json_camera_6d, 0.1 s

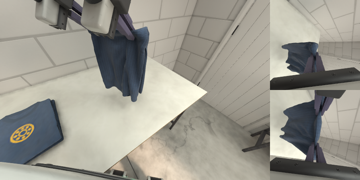R -14 -190 305, 30 -9 95, 29 -94 -18, 8. L -141 -236 352, 42 -4 90, 29 -94 -17, 9. Base. Head 8 46. Camera 503, 0 -70 -72
{"right": {"position": [-0.014, -0.190, 0.305], "rotation": [-0.910, -0.326, 0.257, 0.286, -0.941, -0.182], "gripper": 0.008}, "left": {"position": [-0.141, -0.236, 0.352], "rotation": [-0.858, -0.336, 0.389, 0.290, -0.941, -0.173], "gripper": 0.009}, "base": [0.000, 0.000, 0.000], "head": [0.141, 0.799]}

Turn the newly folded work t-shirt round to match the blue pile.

{"right": {"position": [-0.014, -0.190, 0.304], "rotation": [-0.910, -0.325, 0.258, 0.284, -0.941, -0.184], "gripper": 0.004}, "left": {"position": [-0.141, -0.237, 0.352], "rotation": [-0.858, -0.334, 0.389, 0.287, -0.942, -0.176], "gripper": 0.004}, "base": [0.000, 0.000, 0.004], "head": [0.142, 0.799]}
